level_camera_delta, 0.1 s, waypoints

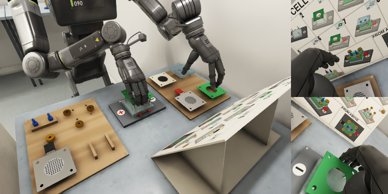R -21 382 478, 4 100 -2, 55 -4 -83, 87, tips 15 -4 124, 21 98 125, 4 98 125, -12 98 122, -28 94 108. L 190 302 469, 0 100 0, -72 0 70, 96, tips 15 12 123, 21 -106 124, 4 -106 125, -13 -107 122, -28 -104 102. Base. Camera 446, 2 64 77, 100 -3 0

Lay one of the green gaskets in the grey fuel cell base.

R500505498500500500486t500514502i500492501m500496500r500498500l500500500 L500500500500500500500t500500500 B500500500
